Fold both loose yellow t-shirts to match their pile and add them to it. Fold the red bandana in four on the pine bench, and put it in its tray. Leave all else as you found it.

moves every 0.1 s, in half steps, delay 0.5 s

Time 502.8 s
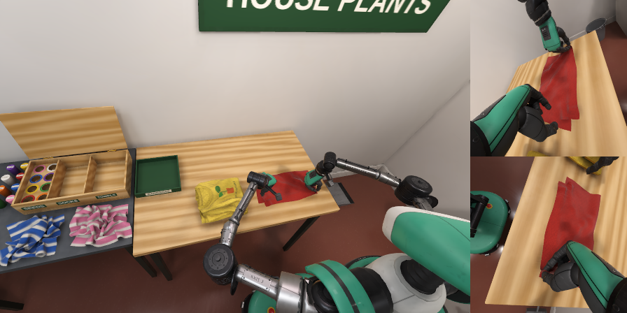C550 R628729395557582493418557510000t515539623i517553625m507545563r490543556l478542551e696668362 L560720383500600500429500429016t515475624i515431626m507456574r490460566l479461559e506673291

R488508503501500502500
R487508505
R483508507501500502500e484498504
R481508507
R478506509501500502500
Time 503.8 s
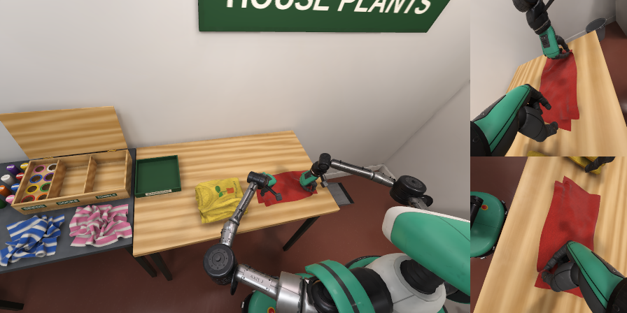C550 R623734397555583493417555510000t515539623i517553625m507545563r490543556l478542551e691669363 L560720383500600500429500429016t515475624i515431626m507456574r490460566l479461559e506673291

hold
hold
hold
R498500501501500504500
R496502501501500508500
R496502500502500510500
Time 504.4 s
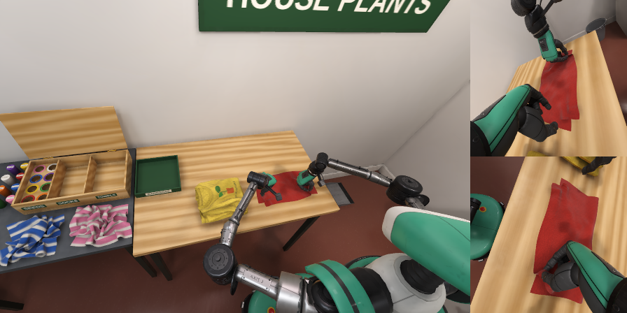C550 R620734398554584493417554510000t515539623i517553625m507545563r490543556l478542551e688670363 L560720383500600500429500429016t515475624i515431626m507456574r490460566l479461559e506673291

R494504500503500512500
R492504501503500512500
R492504501500500511500
R494504500500500511500
R494504502500500511500
R494504502503500512500
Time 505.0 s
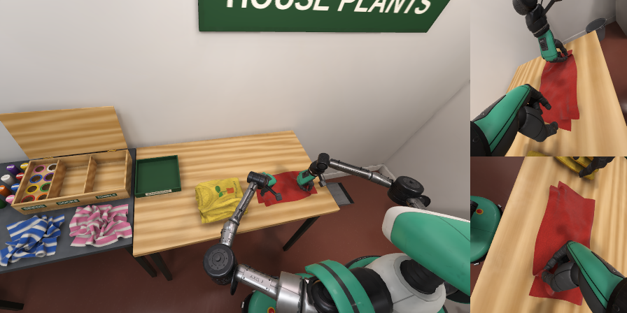C550 R619735398549587494414550511000t515539623i517553625m507545563r490543556l478542551e690671363 L560720383500600500429500429016t515475624i515431626m507456574r490460566l479461559e506673291

R496502501502500510500
R497502499500500506500
hold
hold
R500498500
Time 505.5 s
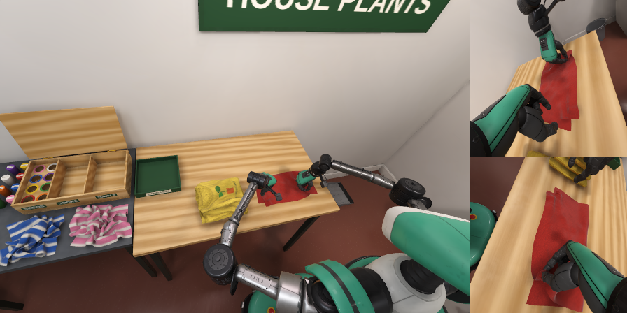C550 R617736399541591495409541511000t515539623i517553625m507545563r490543556l478542551e692672362 L560720383500600500429500429016t515475624i515431626m507456574r490460566l479461559e506673291

hold
L506504498500504500500
L512512493500512500500
L520518490500520500500
L520520490500522500500
L518520491500522500500
L518520491498522501500
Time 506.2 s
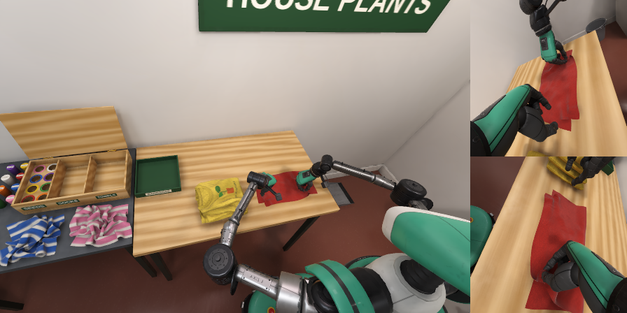C550 R616737399537593495408537511000t515539623i517553625m507545563r490543556l478542551e694673361 L560720383500600500429500429016t515475624i515431626m507456574r490460566l479461559e506673291

L516520491498520501500
L515520494500520500500
L513520495500522500500t500499500i500501500
L513520495500522500500
L510520494500522500500
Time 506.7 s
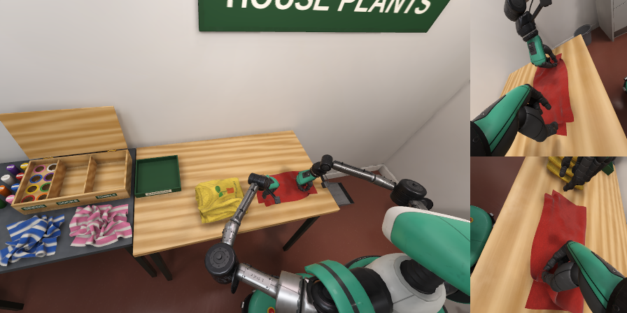C550 R616737399537593495408537511000t515539623i517553625m507545563r490543556l478542551e694673361 L564724381500600500419500441016t515475624i515431626m507456574r490460566l479461559e508675293

L509520496500520500500
L506520498500518500500
L506522498
L504524499500506500500
L504526499
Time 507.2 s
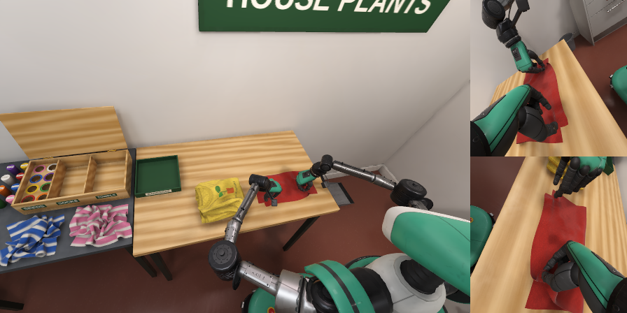C550 R616737399537593495408537511000t515539623i517553625m507545563r490543556l478542551e694673361 L568729379500600500410500457016t515475624i515432626m507456574r490460566l479461559e510678296

L504522499500504500500
L504518499
L502510499500502500500
hold
hold
